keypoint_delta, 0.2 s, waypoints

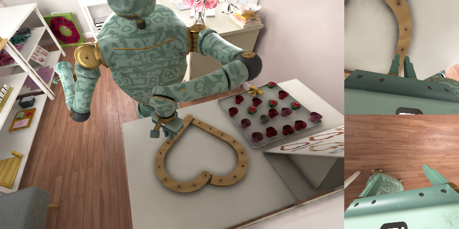R -658 700 808, -9 98 16, -50 -18 85, 110. L -46 555 351, 1 100 0, -80 0 60, 14. Base. Camera 1398, -5 77 64, 100 6 0

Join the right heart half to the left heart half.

R501500500 L528497539497501503504501497 B500500500
